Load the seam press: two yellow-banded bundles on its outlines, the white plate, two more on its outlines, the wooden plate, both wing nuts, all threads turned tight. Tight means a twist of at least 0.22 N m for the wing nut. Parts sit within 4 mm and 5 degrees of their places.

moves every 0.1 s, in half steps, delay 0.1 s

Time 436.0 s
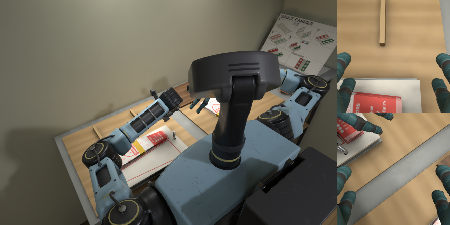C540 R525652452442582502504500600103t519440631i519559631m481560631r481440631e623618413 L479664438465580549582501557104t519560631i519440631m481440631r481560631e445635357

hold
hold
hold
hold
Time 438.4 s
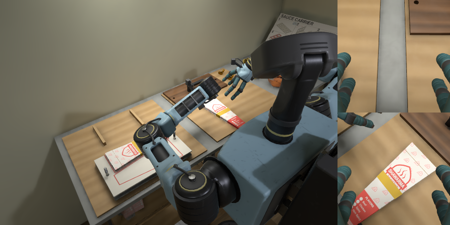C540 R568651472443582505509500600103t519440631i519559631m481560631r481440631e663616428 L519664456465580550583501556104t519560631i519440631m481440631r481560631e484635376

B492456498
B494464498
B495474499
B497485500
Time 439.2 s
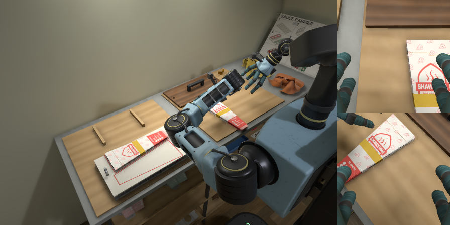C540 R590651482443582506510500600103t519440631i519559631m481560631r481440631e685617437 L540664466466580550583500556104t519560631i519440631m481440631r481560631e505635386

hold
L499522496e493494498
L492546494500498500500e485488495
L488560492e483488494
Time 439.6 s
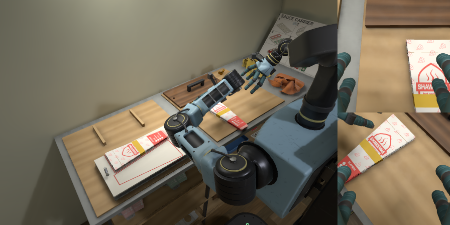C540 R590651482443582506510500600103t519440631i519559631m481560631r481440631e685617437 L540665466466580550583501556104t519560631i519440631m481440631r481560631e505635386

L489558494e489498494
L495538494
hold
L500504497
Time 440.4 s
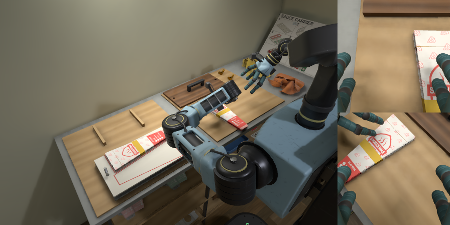C540 R590651482443582506510500600103t519440631i519559631m481560631r481440631e685616437 L539676465465580549582501557104t519560631i519440631m481440631r481560631e503634385

L581494523
R500498497 L601496529
L595500526
L576502520501502499500
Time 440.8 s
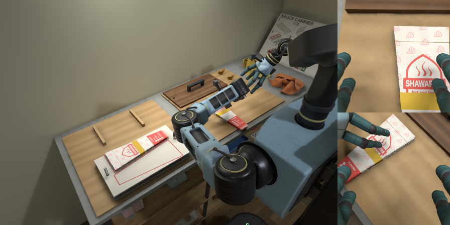C540 R590651482443582506510500600103t519440631i519559631m481560631r481440631e685616437 L550675469465579550582500557104t519560631i519440631m481440631r481560631e513633390

L542502510
hold
L504500499
hold
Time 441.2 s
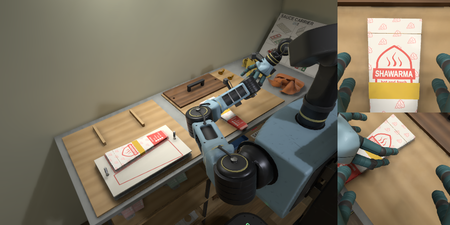C540 R590651482443582506510500600103t519440631i519559631m481560631r481440631e685617437 L560676472466579550583500556104t519560631i519440631m481440631r481560631e522632392

hold
L500512497t500494500i500505500m500506500r500494500
L499524499t500488500i500511500m500512500r500488500
L499530499i500511500m500512500
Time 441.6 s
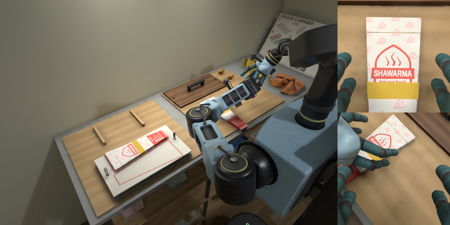C540 R590651482443582506510500600103t519440631i519559631m481560631r481440631e685617437 L560677472466579551583500556099t519557631i519442631m481442631r481558631e523633392

L500528497t500491500i500511500m500511500r500489500
L500518497i500504500m500504500r500496500
Lt500497500i500504500m500504500r500496500
Lt500499500i500501500r500498500
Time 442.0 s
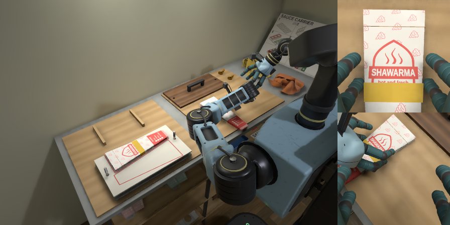C540 R590651482443582506510500600103t519440631i519559631m481560631r481440631e685617437 L560681473466579551583500556078t519546631i519452632m481452631r481548631e523635392

Lt500496500i500507500m500508500r500492500
Lt500496500i500507500m500509500r500491500
Lt500494500i500508500m500510500r500490500
Lt500502500i500498500m500501500r500499500
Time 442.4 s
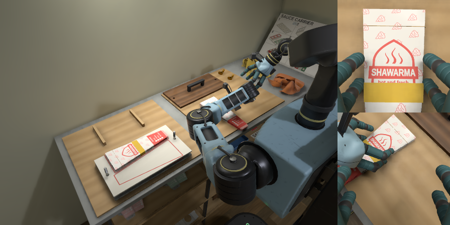C540 R590651482443582506510500600103t519440631i519559631m481560631r481440631e685617437 L560682473466579551583500556068t519543631i519458632m481454631r481546631e523635392

Lm500501500r500499500
Lr500498500
Lm500502500
Lm500503500r500497500
L499498496
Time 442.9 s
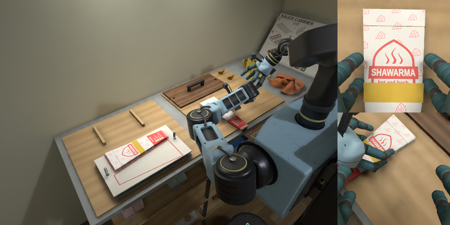C540 R590651482443582506510500600103t519440631i519559631m481560631r481440631e685617437 L560682472466579551583500556074t519545631i519455632m481453631r481547631e523635392

Lr500496500
Lm500504501
L497498497
Lr500495501
Lm500505500r500495500
hold
L500486497r500495500
L500462497m500506500
L489440485500506500500r500494501
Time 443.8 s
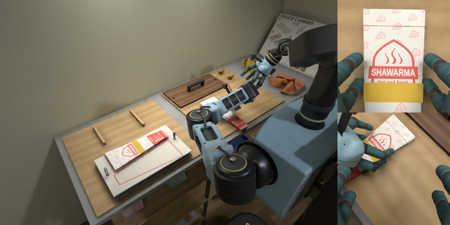C540 R590651482443582506510500600103t519440631i519559631m481560631r481440631e685617437 L560681472466579551583500556074t519545631i519455632m481453631r481546631e523635392

L467428465499518501500
L439434437499534501500m500506500
L410446409500548500500
L393458387500556500500m500507500r500493500
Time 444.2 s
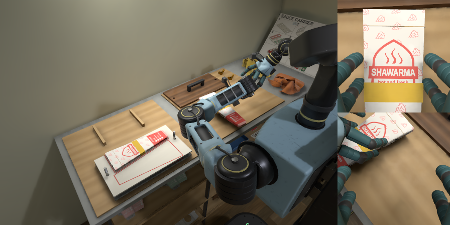C540 R590651482443582506510500600103t519440631i519559631m481560631r481440631e685617437 L556670468471579553588500548074t519545631i519455632m481454631r481546631e512631390

L385464375499562501500
L383464374499564501500
L385466375497564500500
L385468375497564500500r500492500
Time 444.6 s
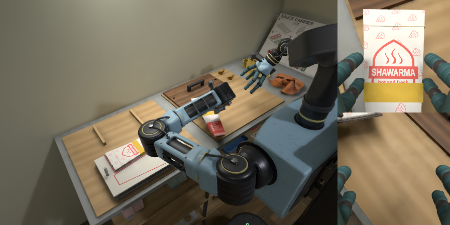C540 R590651482443582506510500600103t519440631i519559631m481560631r481440631e685616437 L537663448491579561599500514074t519545631i519455632m481454631r481546631e482629368

L385472375497564500500
L382478375499564501500m500508501
L382486375499566501500
L380494376499566501500
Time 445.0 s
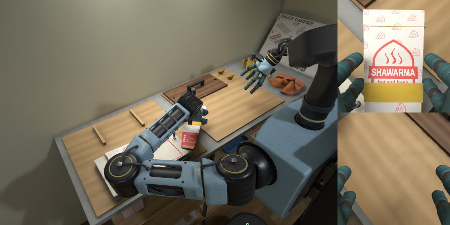C540 R590651482443582506510500600103t519440631i519559631m481560631r481440631e685616437 L517659427515579559597500476074t519545631i519455632m481454631r481546631e467625332

L382496378500566500500m500508500
L382498378499566499500m500509500
L382498378499566499500r500492500
L395512390499560499500
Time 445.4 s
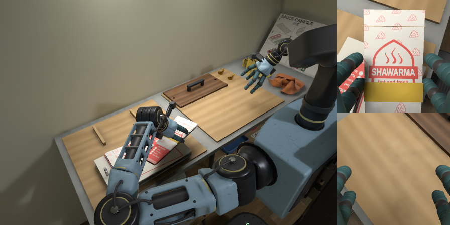C540 R590651482443582506510500600103t519440631i519559631m481560631r481440631e685617437 L497658405535580549580501440074t519545631i519455632m481454631r481546631e471621303

L417536413501548499500r500491500
L447558443500532500500
L473568468
L491556487
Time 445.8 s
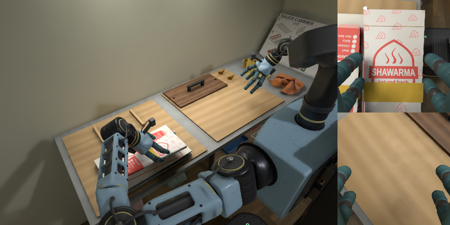C540 R590651482443582506510500600103t519440631i519559631m481560631r481440631e685617437 L482663389549579536559501419074t519545631i519455632m481454631r481546631e474619295

L499534496m500509499r500490499
hold
Lm500510499
hold
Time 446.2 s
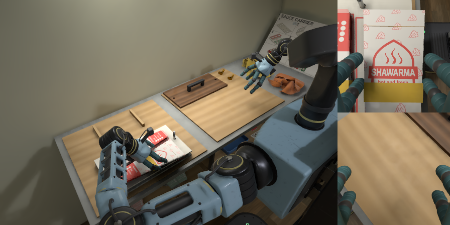C540 R590651482443582506510500600103t519440631i519559631m481560631r481440631e685617437 L481670388550580535557500418074t519545631i519455632m481454631r481545631e474620295

hold
Lr500490500
hold
Lr500490501
L503500500m500511501
hold
Lr500489501
hold
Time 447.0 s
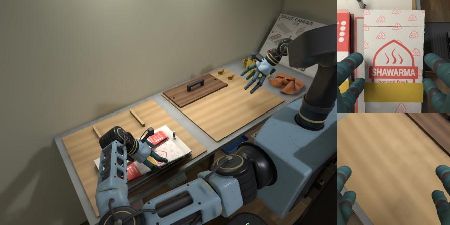C540 R590651482443582506510500600103t519440631i519559631m481560631r481440631e685617437 L481670388550580535557500418074t519545631i519455632m481455631r481546631e474620295

hold
L500512497
L500524497500498500500
L500522497m500511500
L500512497r500488500
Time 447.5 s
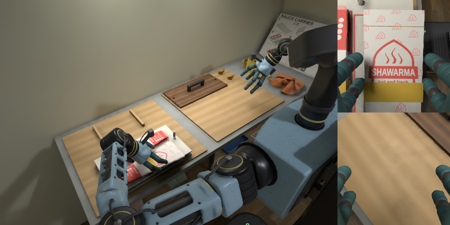C540 R590651482443582506510500600103t519440631i519559631m481560631r481440631e685617437 L481673388550580535557500418074t519545631i519455632m481454631r481546631e474620295

hold
hold
Lt500507500i500493500m500505501r500495501
Lt500509500i500491500m500501502r500499501
Lm500499502r500501501
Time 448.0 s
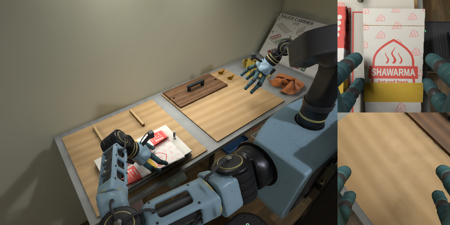C540 R590651482443582506510500600103t519440631i519559631m481560631r481440631e685617437 L481674388549580535557500418079t519548631i519452632m481454631r481546631e474620295

Lm500498501r500502500
Lm500498500r500503500
Lm500497500r500503500
Lm500495499r500505500
L503494497507500505500m500495499r500505500
L503490494514500509500r500504499
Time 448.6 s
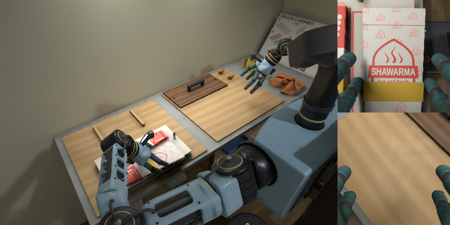C540 R590651482443582506510500600103t519440631i519559631m481560631r481440631e685617437 L481674388549580535557500418091t519554631i519446632m481450632r481550632e474620295

L505486493521500514500
L506484492525500518500
L506484492525500518500
L505486493521500514500
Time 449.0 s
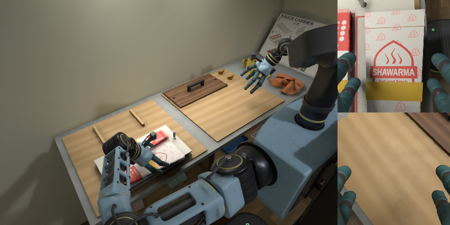C540 R590651482443582506510500600103t519440631i519559631m481560631r481440631e685617437 L481672387544579543557513419091t519554631i519446632m481447632r481554631e477617290

L499490501512500508500
L494496508
L489498515
L489500515
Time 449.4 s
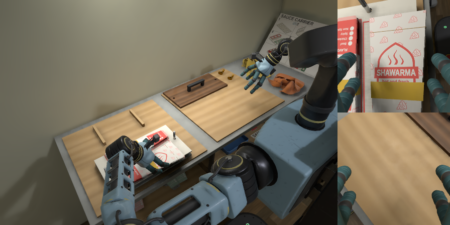C540 R590651482443582506510500600103t519440631i519559631m481560631r481440631e685617437 L481670388539577550556524420091t519554631i519446632m481447632r481554631e479615287

L489500515
L489500515501500501500
L491498514
L491498511
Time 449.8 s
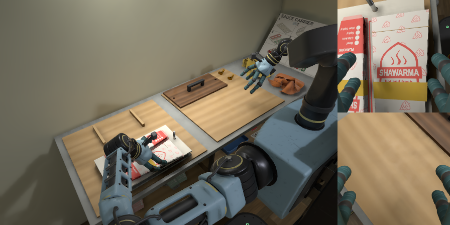C540 R590651482443582506510500600103t519440631i519559631m481560631r481440631e685617437 L479670391539577550556524420091t519554631i519446632m481447632r481554631e477617289

L495498507
L499498501
L503486494
L508472488
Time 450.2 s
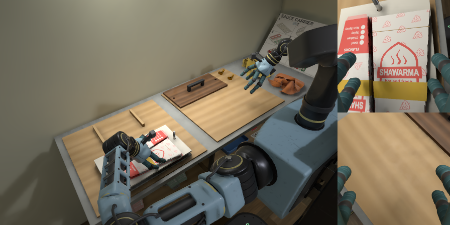C540 R590651482443582506510500600103t519440631i519559631m481560631r481440631e685617437 L478670392538577551556524420091t519554631i519446632m481447632r481554631e476618291

L507460490
L505458493
L503470497
hold
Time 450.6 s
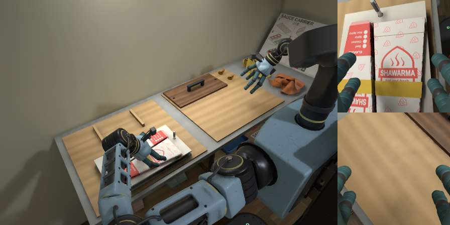C540 R590651482443582506510500600103t519440631i519559631m481560631r481440631e685617437 L479665391538577551556525421091t519554631i519446632m481447632r481554631e477616289

hold
hold
R513506523505496490500t500506500i500495500m500495500r500505500 L485490525496494496500t500496500i500503500m500503500r500495500
R529512552511494479500t500512500i500489500m500489500r500512500 L465480557490488493500
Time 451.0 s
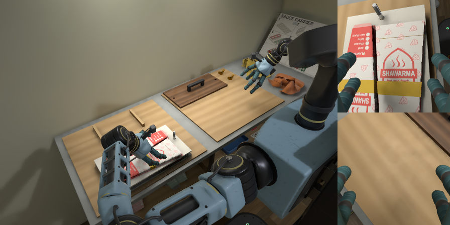C540 R590651482443582506510500600103t519440631i519559631m481560631r481440631e685617437 L479663391538577551556525421091t519554631i519446632m481447632r481554631e477616289

R545522590517490468500i500489500m500489500 L444468595485480489500t500496500i500503500m500503500r500495500
R556530614521488458500t500511500i500490500m500489500r500511500 L430460619481474488500t500497500i500503500m500504500r500497500e448534638
R564534626525486453500t500511500i500489500m500489500r500511500 L424454633479472486500t500500499i500499500m500499500e457518660
R568534630527486450500t500511500i500489500m500489500r500511500 L424452633481472488500t500496500i500506500m500506500r500493500
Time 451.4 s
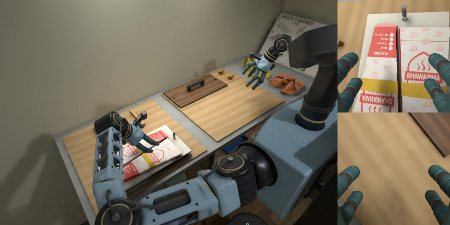C540 R596654495456589510504491599081t519452631i519549632m481549631r481451631e680621443 L470658404538579548564515425084t519550631i519449632m481450632r481549631e470622305

R568532630527486450500t500511500i500489500m500489500r500511500 L436458614482474489500t500499500i500503500m500502500r500499500
R566532624526486451500t500512500i500489500m500489500r500511500 L451468586488480492500t500496500i500504500m500504500r500495500
R557528603523490457500t500505500i500489500m500489500r500511500 L473480550493486495500t500501500i500500499m500500499r500502500
R544520577518492467500t500505500i500495500m500495500r500505500 Lt500501500
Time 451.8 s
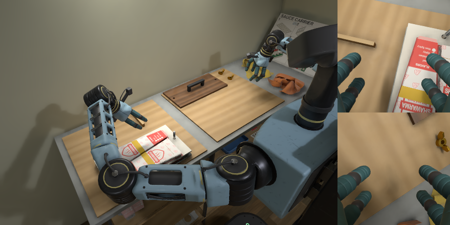C540 R608660518481596521490477597055t519466631i519537632m481537631r481463631e669626451 L458651425538581544575501434079t519547631i519452632m481453632r481546631e467622331

R527510544514496479500i500495500m500495500r500505500
Rt500505499i500495499m500496499r500504499 Lm500499500
Rt500501499i500499499m500499499r500501499
Ri500499500m500499500r500501500
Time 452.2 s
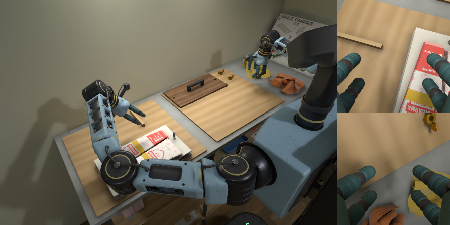C540 R614663528494596528482472594043t519471631i519530632m481530631r481470631e664627454 L457650428537581544577499436080t519548631i519452631m481453631r481547631e467621334

R500498500t500499500
hold
hold
hold
